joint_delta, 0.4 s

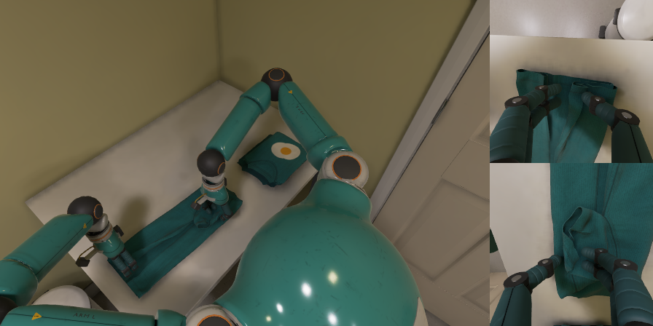R joints 125 56 -92 128 94 -73 97, 374 -72 816, -1 0 -100, 100 0 -1, 30, tips 0 -24 146, 12 23 147, -12 23 147. L joints 130 72 -110 108 -69 71 55, 462 215 808, -17 0 -99, 99 0 -17, 30, tips 0 24 146, 12 -23 146, -12 -23 147. Torso joints 361. Base. Camera -24 282 1646, 42 -51 -75, -77 -64 1

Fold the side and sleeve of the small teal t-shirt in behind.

R502498502510499499512501t500500500i500500500m500500500 L502508499519494497512501t500501500i500500500m500500500
